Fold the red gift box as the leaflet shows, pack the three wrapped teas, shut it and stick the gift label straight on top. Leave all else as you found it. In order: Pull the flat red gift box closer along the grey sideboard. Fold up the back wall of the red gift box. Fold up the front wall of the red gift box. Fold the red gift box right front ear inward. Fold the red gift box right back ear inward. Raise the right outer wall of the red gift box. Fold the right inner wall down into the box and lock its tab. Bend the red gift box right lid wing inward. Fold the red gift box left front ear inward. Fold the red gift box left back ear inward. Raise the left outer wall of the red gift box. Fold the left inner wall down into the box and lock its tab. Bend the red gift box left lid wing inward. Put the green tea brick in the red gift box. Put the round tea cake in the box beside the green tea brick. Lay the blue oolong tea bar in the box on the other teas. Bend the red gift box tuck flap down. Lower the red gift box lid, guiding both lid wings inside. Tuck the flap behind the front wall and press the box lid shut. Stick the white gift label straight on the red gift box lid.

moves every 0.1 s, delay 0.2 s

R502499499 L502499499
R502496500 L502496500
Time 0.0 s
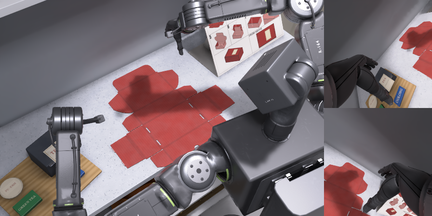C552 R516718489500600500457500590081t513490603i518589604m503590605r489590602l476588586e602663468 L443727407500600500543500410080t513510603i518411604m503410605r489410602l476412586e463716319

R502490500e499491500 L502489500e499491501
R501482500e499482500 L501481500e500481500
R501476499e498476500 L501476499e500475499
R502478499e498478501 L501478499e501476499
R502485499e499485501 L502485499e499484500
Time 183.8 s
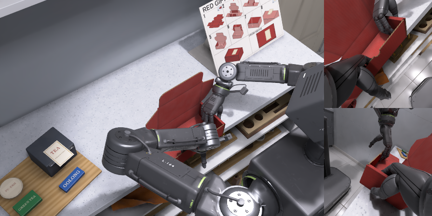C552 R554789457511595472426489434012t513525604i518550606m503549605r489548602l477547592e634735465 L537786420513596476544472415072t513502605i518415605m504419605r490419602l477419589e482705376

Rl500506500 Li500504500
Rt500501500
hold
R500498499
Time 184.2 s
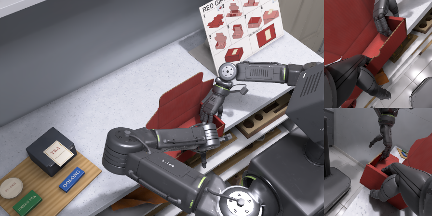C552 R554789457511595472426489434025t513521604i518558606m503557605r489558602l477558592e634735465 L537786420513596476544473415070t513502605i518418605m504419605r490419602l477419589e482705376

R500495499
R500494499 L496500503500502500500
L490500510500505500500e499493499
R501490499502503501500 L484502516500508500500
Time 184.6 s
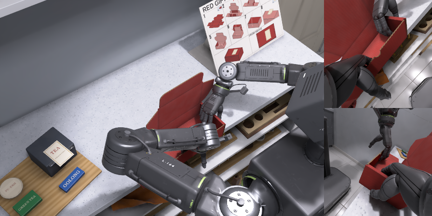C552 R554788457511595472426489433024t513521604i518558606m503557605r489558602l477560592e634734465 L537786420513596476544472414070t513502605i518419605m504419605r490419602l477419589e482704376

R503477499504508504500 L482505518500509500500
R504465499506513507500 L485510515500507500500
R506457499507517509500 L492515509
R511460504506520512500 L497515503
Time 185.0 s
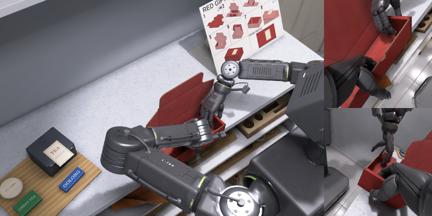C552 R555783457506597475422489438024t513521604i518558606m503557605r489558602l477560592e639732466 L531788425511596474536472411070t513502605i518419605m504419605r490419602l477419589e481703375

R519469511505522515500 L499510500501501501500
R527480520503523517500 L500509498i500498500
R532487526502524518500 Lm500497501
R534491529501525519500e560484477 Li500497500
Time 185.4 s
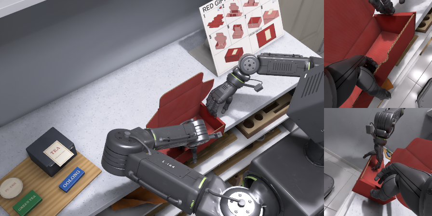C552 R559772460486598482412480457024t513521604i518558606m503557605r489558602l477560592e656727464 L530789427509597476535475410068t513502605i517421605m503422605r490419602l477419589e481705375

R534493529501525520500e554482476 Lm500496501
R528495524501521516500e542484479 L500508497497500499500i501495500m500494501
R518497515501514510500 Li501494500
Lm500493501
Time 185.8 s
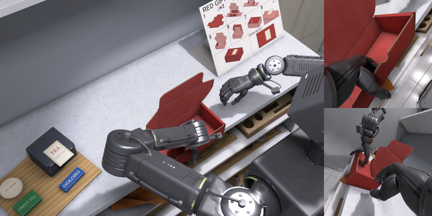C552 R569769469462592490410461481024t513521604i518558606m503557605r489558602l477560592e674722457 L530790427509597477535476409067t513502605i517422606m503422605r490419602l477419589e481705375

Li501493499m501493500
Lm501492500
Li501492499
R498500503500500500500 L500508498i501492499m501491500
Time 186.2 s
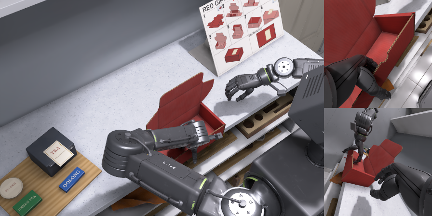C552 R571768471458591493410458486024t513521604i518558606m503557605r489558602l477560592e677721455 L530789427509597477535476409067t513502605i517422606m503422605r490419602l477419589e481705375

R491502519500504504500 Li501491498
R483505536500508509500 Li502491497
R476507549499511513500 Li502491497m500492499
R471508551499514515500
R465507536500517517500 Li502490498m500491500
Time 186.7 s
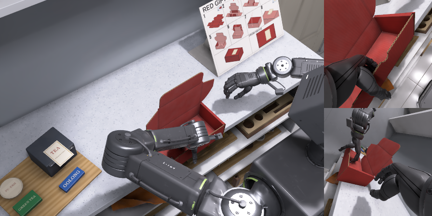C552 R568769478453588495412453490024t513521604i518558606m503557605r489558602l477560592e673726456 L530789427509597477535476409068t513502605i517421606m504420605r490419602l477419589e481705375

R459507516501521519500
R461506494502521517500 Li502489498
R469504480502519514500 Lm499490500
R484502472502516509500
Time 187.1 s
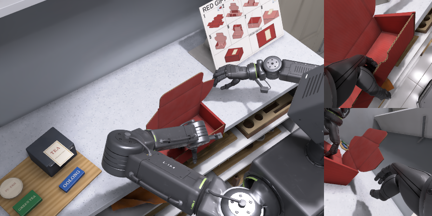C552 R556771489437578505423437506024t513521604i518558606m503557605r489558602l477560592e665739454 L530789427509597477535475410069t513502605i518421605m504420605r490419602l477419589e481705375

R498501469501514505500 Li502489498
R505500466501513502500i500499500e515491498
R504500463501514500500e511491500 Li502488498
R498501462500515499500e502497501 Li503488497
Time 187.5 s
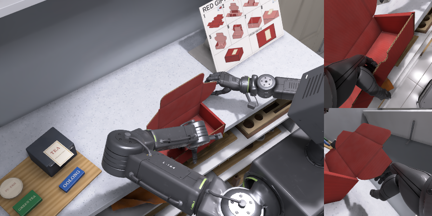C552 R551771481432571518432429519024t513521604i518558606m503557605r489558602l477560592e667741451 L530789427509597477535475410069t513502605i517420606m503420605r490419602l477419589e481705375

R494501465500514499500i499500499e495504501
R494501475500510499500e493505501 Li503488496m500492501
R496501486i500501500 Li502492496
Li502492496
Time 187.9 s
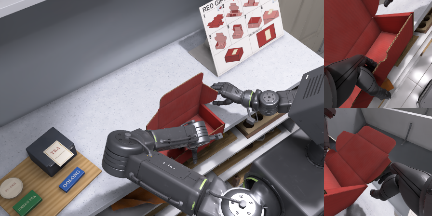C552 R551771470435571529436429529023t513521604i517557605m503557605r489558602l477560592e667742451 L530790427509597477535475409072t513502605i518415606m503419604r490419602l477419589e481705375

R500500498 Li501493495
R505499503 Li500495496m500489501
R512499509 Li499498496
R519499514 Li499505500m500488501
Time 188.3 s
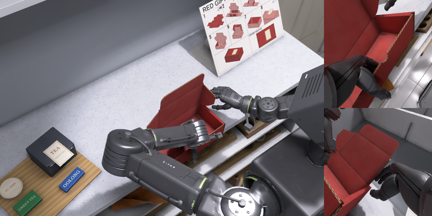C552 R551772468437571531436429531024t513521604i517558605m503557605r489558602l477560592e667742451 L530789427509597477535475409074t513502605i520410604m503421605r490419602l477419589e481705375

R525500515i501500500 Li498509504
R533500511 Li499509504
R537500507 Lm500487501
R530500503 Li500505502
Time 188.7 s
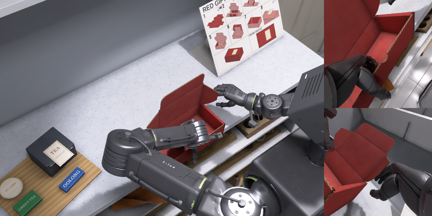C552 R557771472436571531436429531024t513521604i518558605m503557605r489558602l477560592e673737449 L530790427509597477535475409072t513502605i518414604m503420605r490419602l477419589e481705375

Li500505502
Li499505501
Ri499500500 Li499506501m501486500
Li499507501
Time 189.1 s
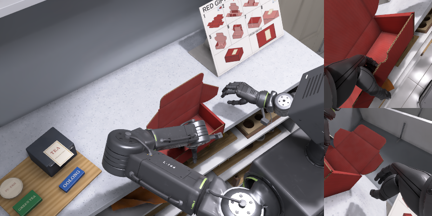C552 R566771473436571531436429531024t513521604i518558605m503557605r489558602l477560592e679733447 L530789427509597477535476409071t513502605i518416605m503420605r490419602l477419589e481705375

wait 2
Lm501485500
R500499500 Li500504500
hold
Lm501484499
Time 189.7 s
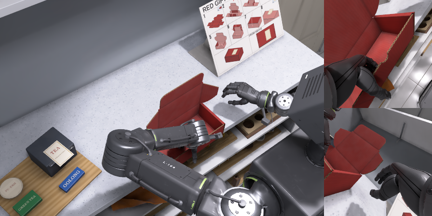C552 R566771473436571531436429531024t513521604i517558605m503557605r489558602l477560592e679733447 L530789427509597477535476409069t513502605i517421606m503420605r490419602l477419589e481705375

Li501498500
Li501496500
hold
Li500497500
R499500500500496500500t500494500i500505500m500506500r501506500l500505500 Li500496500
R500499501500489500500t500489500i500511500m500511500r501511500l500509500 Li500496499m500485500
R500499501500482500500t500489500i500511500m500511500r500511500l500511500 Li500495499
